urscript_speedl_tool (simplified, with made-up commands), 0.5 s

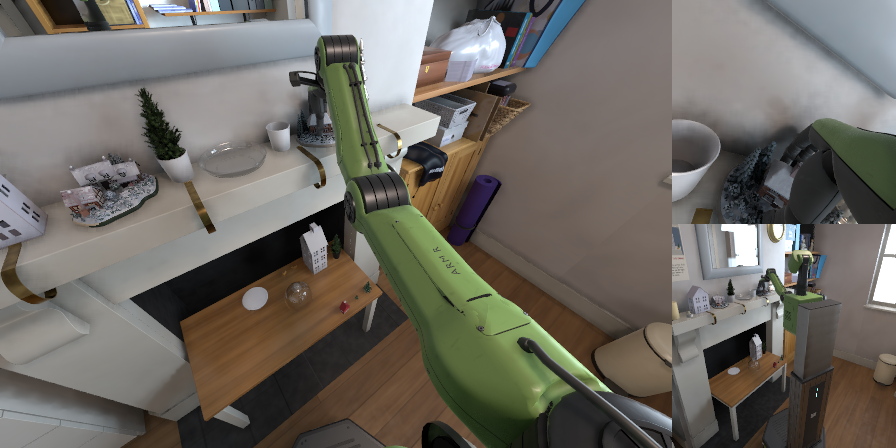R -52 266 659, -8 98 15, -23 -17 96, 53, tips 15 13 124, 21 81 125, 4 81 125, -13 81 121. Base. Head -14 45. Camera 1057, 0 70 71, 100 0 0

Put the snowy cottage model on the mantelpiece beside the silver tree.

speedl(in_tool([0.001, 0.000, -0.067, 0.00, 0.00, 0.00]), a=5)
rq_move(117)
set_thumb([0.000, 0.010, 0.000])
set_index([0.000, 0.000, 0.000])
set_middle([0.000, 0.000, 0.000])
set_ring([0.000, 0.000, 0.000])
set_base([0.000, 0.000, 0.000])
set_head([0.00, 0.00])
